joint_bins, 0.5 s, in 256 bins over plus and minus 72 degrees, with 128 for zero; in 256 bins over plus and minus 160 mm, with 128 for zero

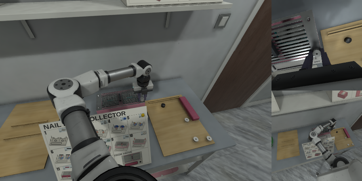R joints -30 95 99 97 85 81 113, 743 -165 109, 0 0 -100, 0 -100 0, 26. Torso joints 677. Base. Camera 250 -17 673, 70 -15 -70, -21 -98 0

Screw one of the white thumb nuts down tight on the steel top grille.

128 127 127 129 130 129 182 35 128 128 128 128
